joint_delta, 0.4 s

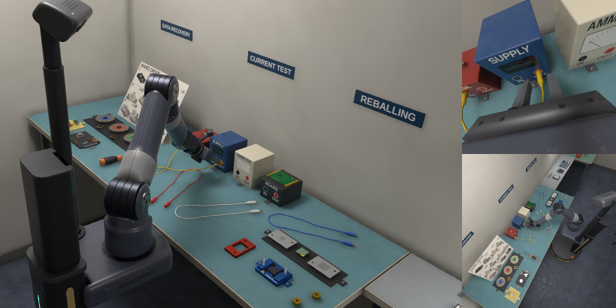R joints -36 53 84 -95 25 -61, 622 285 69, 77 2 -64, 2 -100 -2, 34. Torso joints 529. Base. Camera -516 -1078 1018, 59 66 -46, 76 -64 6

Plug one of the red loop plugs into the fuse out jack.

R432455532674631599500 B500500500
